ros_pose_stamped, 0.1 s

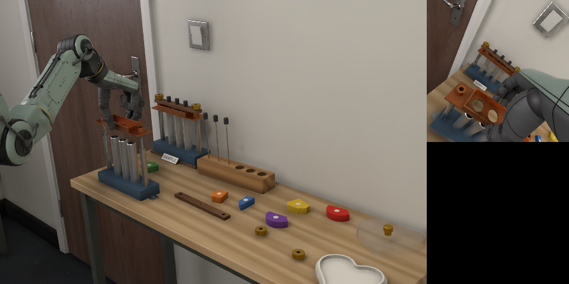R 610 321 206, 1 0 -100, 99 14 1, 45, tips 20 24 148, 31 88 150, 8 88 150, -13 52 68. Base. Camera -97 -1155 749, 53 77 -36, 81 -58 -5
pose: {position: {x: 0.6104, y: 0.3210, z: 0.2060}, orientation: {x: 0.654, y: 0.756, z: 0.005, w: 0.004}}
gripper: {position: 0.0446}
thumb: {thumb_x: 0.0197, thumb_y: 0.0243, thumb_z: 0.1484}
index: {index_x: 0.0307, index_y: 0.0879, index_z: 0.1499}
middle: {middle_x: 0.0079, middle_y: 0.0882, middle_z: 0.1498}
ring: {ring_x: -0.0134, ring_y: 0.0520, ring_z: 0.0678}
base: {forward: 0.0000, left: 0.0000, turn_left: 0.000}

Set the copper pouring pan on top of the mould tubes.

pose: {position: {x: 0.6084, y: 0.3197, z: 0.2015}, orientation: {x: 0.652, y: 0.758, z: 0.007, w: 0.002}}
gripper: {position: 0.0300}
thumb: {thumb_x: 0.0209, thumb_y: 0.0426, thumb_z: 0.1445}
index: {index_x: 0.0297, index_y: 0.0787, index_z: 0.1486}
middle: {middle_x: 0.0083, middle_y: 0.0798, middle_z: 0.1473}
ring: {ring_x: -0.0134, ring_y: 0.0521, ring_z: 0.0679}
base: {forward: -0.0001, left: 0.0000, turn_left: 0.000}
